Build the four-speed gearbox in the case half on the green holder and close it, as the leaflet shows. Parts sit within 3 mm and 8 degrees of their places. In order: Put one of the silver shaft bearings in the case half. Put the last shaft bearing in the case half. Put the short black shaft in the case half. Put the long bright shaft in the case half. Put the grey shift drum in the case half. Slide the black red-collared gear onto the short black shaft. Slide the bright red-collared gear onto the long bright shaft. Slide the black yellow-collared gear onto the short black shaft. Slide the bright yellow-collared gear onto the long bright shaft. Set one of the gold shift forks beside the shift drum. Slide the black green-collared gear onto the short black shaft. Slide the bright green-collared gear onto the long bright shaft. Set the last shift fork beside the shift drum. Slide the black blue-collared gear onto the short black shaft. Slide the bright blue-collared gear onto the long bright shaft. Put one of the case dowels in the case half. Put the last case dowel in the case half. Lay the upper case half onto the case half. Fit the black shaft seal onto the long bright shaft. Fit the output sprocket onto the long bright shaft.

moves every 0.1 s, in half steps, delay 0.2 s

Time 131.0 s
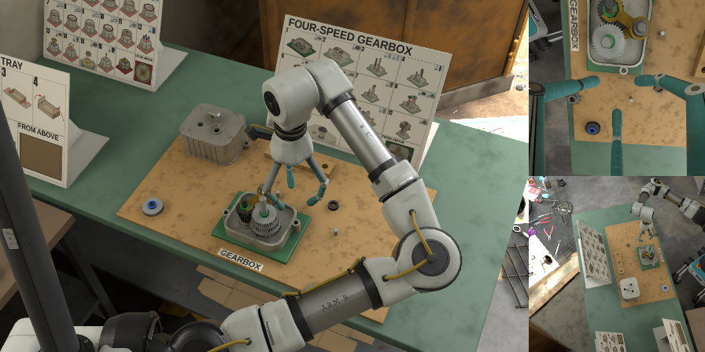C550 R497747443500600501578500563055t500466699i529517699m471517699e549710376

R588558412500582500500
R588556412498582499500
R587556413498580499500e501566376
R584556417498570499500e493560380
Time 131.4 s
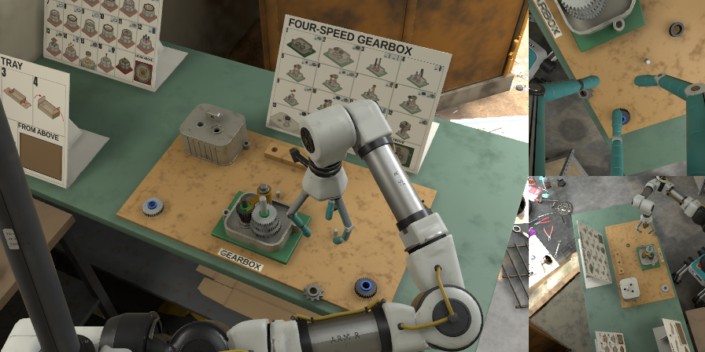C550 R514758428500600500599500514055t500466699i529517699m471517699e554721356

R576556423500556500500e486550385
R557552441500536500500e484526406
R535546461e486506432
R515530481500506497500e492494462
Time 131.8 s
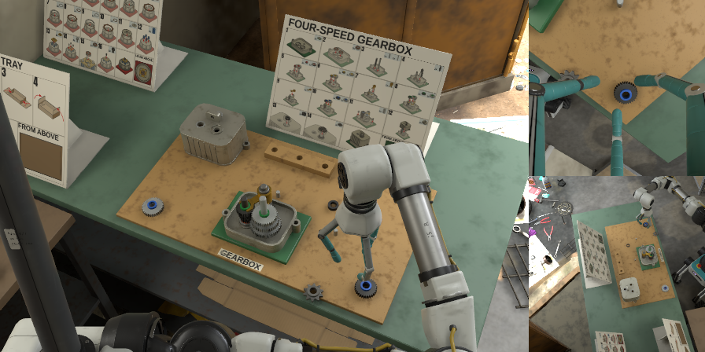C550 R528768414500600500596500473055t500466699i529517699m471517699e554731336

hold
R500502497
hold
hold
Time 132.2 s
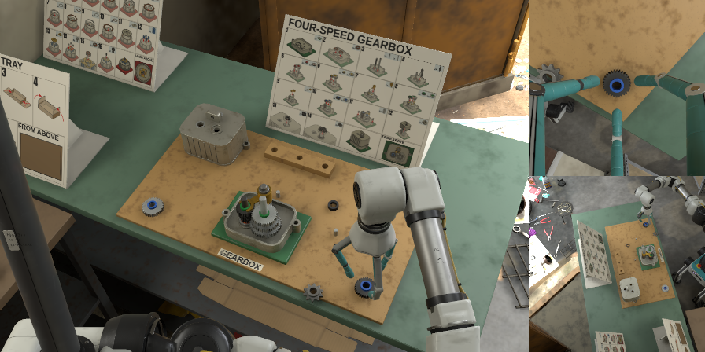C550 R533774409500600500594500465055t500466699i529517699m471517699e552731328

hold
R497512500
R496528499e497488485
R496540499
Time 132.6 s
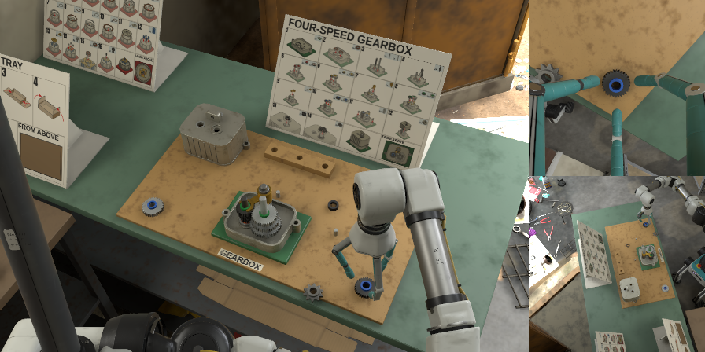C550 R533774409501600500594500465055t500466699i529517699m471517699e552731327

R498542499
R498530499
hold
hold
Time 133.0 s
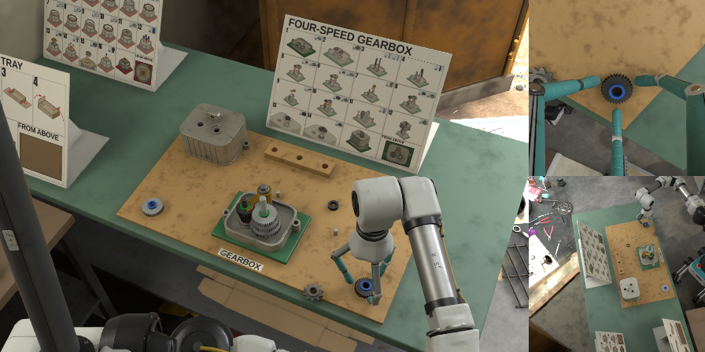C550 R533780409501600500594499465055t500466699i529517699m471517699e552730325

hold
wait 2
Re499482494
Re498470496
Re498462493
